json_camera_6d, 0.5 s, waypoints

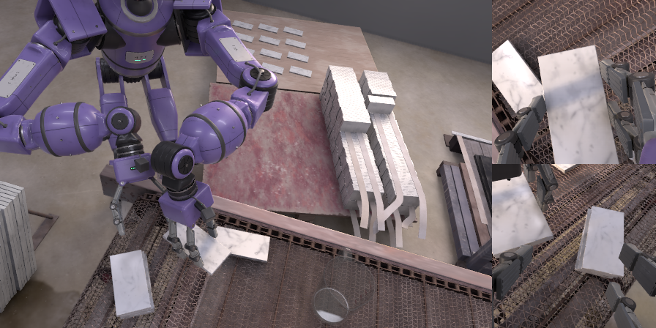R -245 141 964, 18 98 8, -94 20 -29, 101. L -108 189 946, 16 79 59, -56 56 -61, 75. Camera 942, 14 -67 -73
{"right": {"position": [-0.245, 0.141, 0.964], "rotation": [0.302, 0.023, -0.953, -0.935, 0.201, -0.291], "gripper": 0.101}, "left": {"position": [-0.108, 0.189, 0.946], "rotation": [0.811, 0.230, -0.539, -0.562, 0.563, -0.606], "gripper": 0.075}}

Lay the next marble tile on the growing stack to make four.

{"right": {"position": [-0.214, 0.078, 1.013], "rotation": [0.303, 0.023, -0.953, -0.934, 0.204, -0.292], "gripper": 0.101}, "left": {"position": [-0.195, 0.211, 0.895], "rotation": [0.591, 0.366, -0.718, -0.803, 0.354, -0.480], "gripper": 0.062}}
